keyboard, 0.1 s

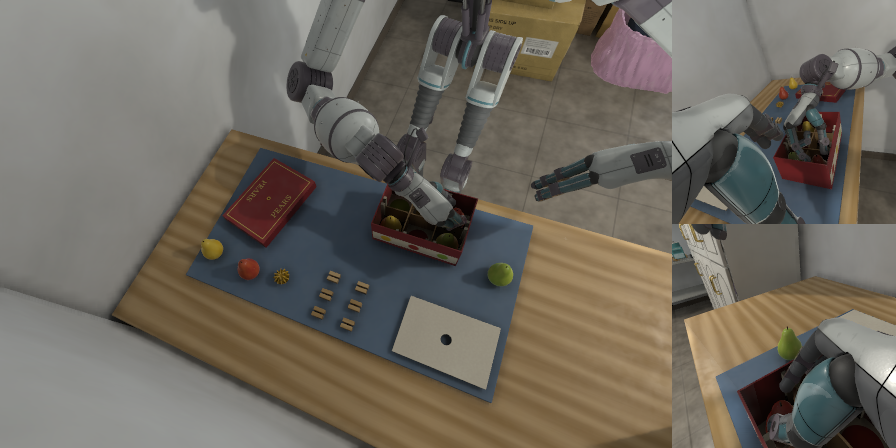R 189 867 440, 58 79 19, 32 -1 -95, 16, tips 21 32 153, 23 84 155, 9 53 92. L 384 690 399, -23 94 26, 96 17 23, 119, tips 21 14 152, 30 -130 154, 6 -130 154. Base. Camera 965, -12 89 43, 99 13 0

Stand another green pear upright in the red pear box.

R> d3 r15 s4 k1 q1 x1
